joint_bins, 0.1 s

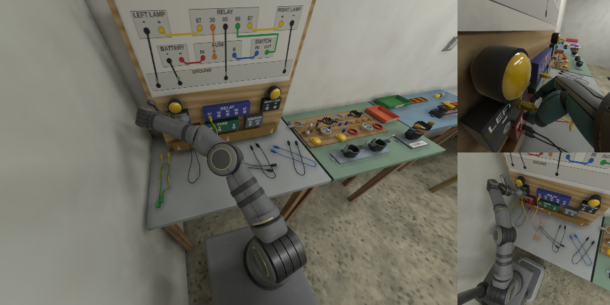R joints -11 61 59 46 80 -97 -31, 639 188 221, 64 0 -77, 1 -100 0, 12, tips 10 22 104, 13 57 106, 5 37 55. Torso joints 518. Base. Head -15 48. Camera 16 139 669, 65 -17 -74, -26 -97 0

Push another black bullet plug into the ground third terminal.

138 118 133 151 132 128 136 97 128 127 127 128 131 128 128 128 129 128 128 128 128 128 128
